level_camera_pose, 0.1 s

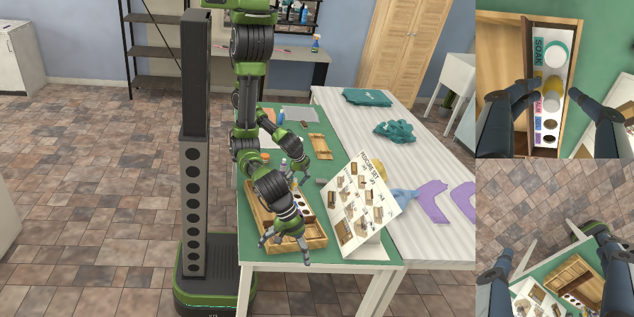R 193 790 689, 0 100 0, -89 0 46, 126, tips 0 -75 146, 12 74 147, -12 74 147. L 335 958 1249, -3 100 1, 98 3 20, 42, tips 0 30 146, 12 -29 146, -12 -29 147. Base. Camera 1866, 4 56 83, 100 -7 0
R548698422500600500411500546126t500500500i500500500m500500500 L584739562497600501598503520042t500500500i500500500m500500500 B500500500

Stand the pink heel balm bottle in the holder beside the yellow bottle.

L584736562497600501598503520056t500508500i500491500m500492500
